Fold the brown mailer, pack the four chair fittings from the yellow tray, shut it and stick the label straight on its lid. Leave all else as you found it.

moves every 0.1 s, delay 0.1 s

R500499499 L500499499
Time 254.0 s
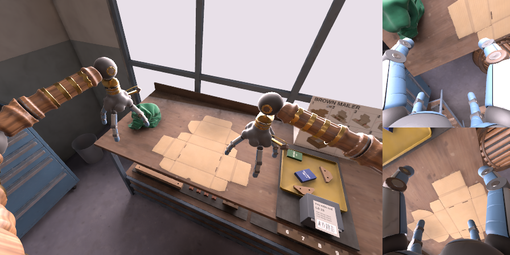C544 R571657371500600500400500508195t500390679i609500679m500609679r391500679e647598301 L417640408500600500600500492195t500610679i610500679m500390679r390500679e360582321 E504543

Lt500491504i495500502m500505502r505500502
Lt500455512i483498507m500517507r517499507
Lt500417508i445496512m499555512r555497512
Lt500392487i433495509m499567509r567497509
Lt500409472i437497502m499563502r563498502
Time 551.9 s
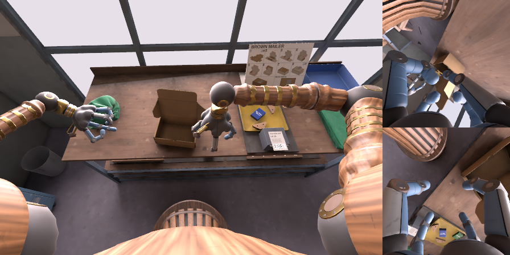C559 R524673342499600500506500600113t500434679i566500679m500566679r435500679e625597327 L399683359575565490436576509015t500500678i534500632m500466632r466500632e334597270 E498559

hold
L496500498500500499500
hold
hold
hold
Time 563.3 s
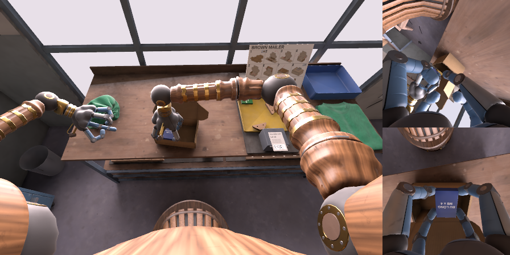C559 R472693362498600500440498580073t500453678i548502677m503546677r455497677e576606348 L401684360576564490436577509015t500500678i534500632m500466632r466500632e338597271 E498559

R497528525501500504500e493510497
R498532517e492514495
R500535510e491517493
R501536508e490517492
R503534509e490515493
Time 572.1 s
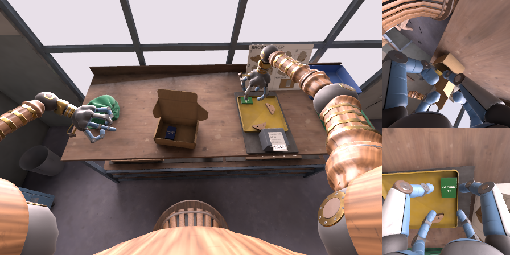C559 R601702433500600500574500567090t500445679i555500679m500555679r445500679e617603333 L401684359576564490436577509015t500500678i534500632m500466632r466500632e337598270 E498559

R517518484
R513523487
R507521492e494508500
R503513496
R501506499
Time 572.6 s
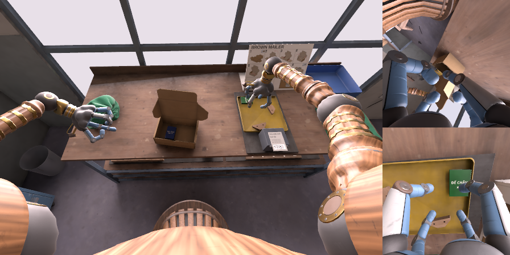C559 R606712428500600500574500567090t500445679i555500679m500555679r445500679e620608329 L400684359576564490436577509015t500500678i534500632m500466632r466500632e337597270 E498559

R500505499
R500504498
hold
R501499499
hold
hold
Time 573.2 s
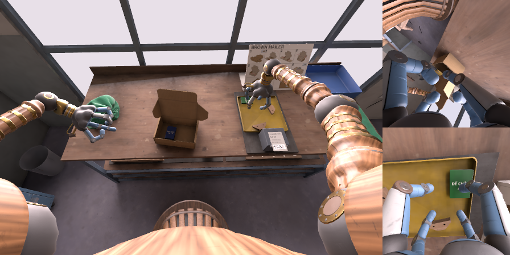C559 R606714428500600500574500567090t500445679i555500679m500555679r445500679e618609329 L400684359576564490436577509015t500500678i534500632m500466632r466500632e337597270 E498559

R501500499
hold
R500501499
R500501499
R501501497
R502501494i501500500
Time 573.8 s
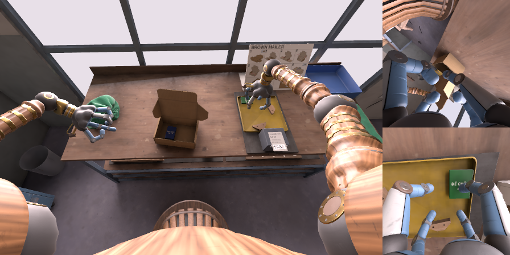C559 R607715428500600500574500567090t500445679i555500679m500555679r445500679e618609329 L400684359576564490436577509015t500500678i534500632m500466632r466500632e337597270 E498559

R502501492
R502501492
R502501492
R502501491
R502501491
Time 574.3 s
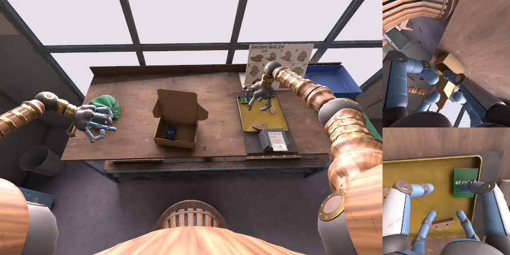C559 R607715424500600500574500567090t500445679i556501679m500555679r445500679e622610326 L400684359576564490436577509015t500500678i534500632m500466632r466500632e337597270 E498559

R503502491
R502502492
R503502491i498499501
R502502493
R501502495
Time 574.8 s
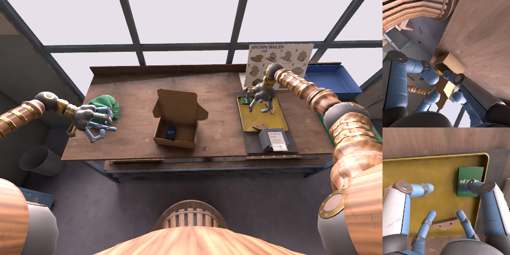C559 R608715421500600501574500567090t500445679i556500679m500555679r445500679e626611323 L400684359576564490436577509015t500500678i534500632m500466632r466500632e337597271 E498559

Ri498499500
Ri498498500
hold
R501499499
R501493502
R499490510
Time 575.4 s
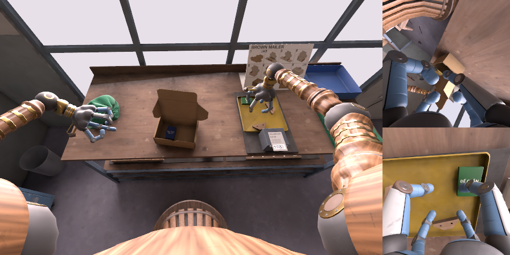C559 R608714422500600500574500567090t500445679i555499679m500555679r445500679e625611323 L400684359576564490436577509015t500500678i534500632m500466632r466500632e337597270 E498559

R498492519i501501500
R497496522
R497500521
R498503515
R500505506
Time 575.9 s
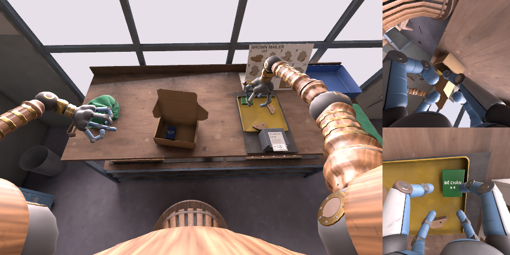C559 R607713432499600499574501567090t500445679i555500679m500555679r445500679e615608332 L400684359576564490436577509015t500500678i534500632m500466632r466500632e337597270 E498559

R501505499
R502504498
R501503498
R500502497
R501502495i501501500
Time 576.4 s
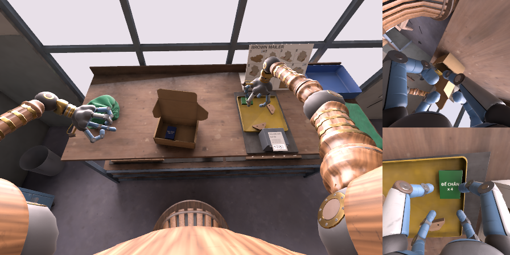C559 R607715433500600500574500567090t500445679i555500679m500555679r445500679e611609334 L400684359576564490436577509015t500500678i534500632m500466632r466500632e337597270 E498559

R501503494
R501504492
R501504489e502500498
R501504488
R501503488i499498501
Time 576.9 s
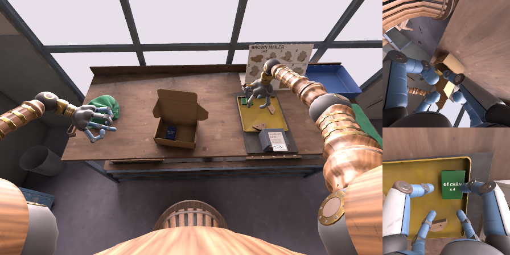C559 R607716430499600501574500567090t500445679i557502678m500555679r445500679e616610331 L400684359576564490436577509015t500500678i534500632m500466632r466500632e337598271 E498559

R501503490
Ri498497501
hold
hold
R500499499i498498501
R501495502i498498501
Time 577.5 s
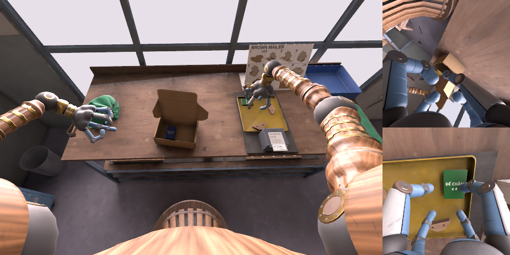C559 R607715428499600501574500567090t500445679i556500679m500555679r445500679e618610329 L400684359576564490436577509015t500500678i534500632m500466632r466500632e337598271 E498559

R499494506
R497496507i500501500
R498500504
R500503501
R501503499
